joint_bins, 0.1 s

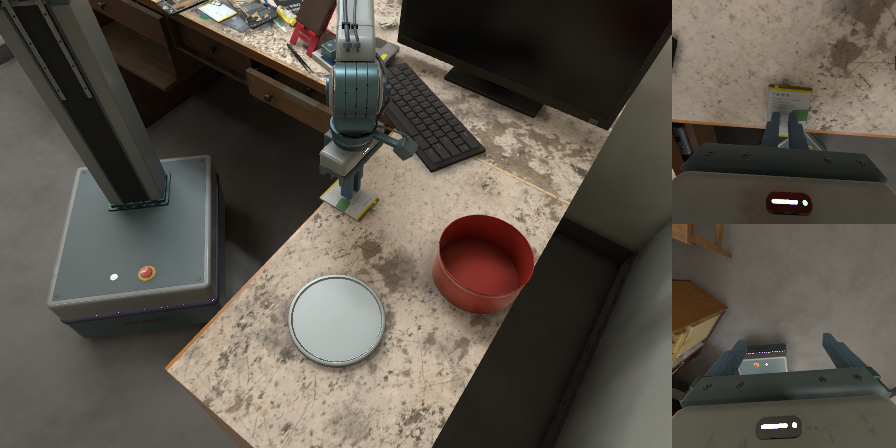R joints 46 0 66 0 -112 0, 725 -239 139, 0 0 -100, 0 -100 0, 110. L joints -17 64 100 62 -77 54, 388 576 26, 0 0 -100, 71 -71 0, 12. Torso joints 760. Camera 886 473 642, -57 9 -82, 15 99 1

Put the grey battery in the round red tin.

128 128 128 128 128 128 255 128 128 128 128 128 128 120 128
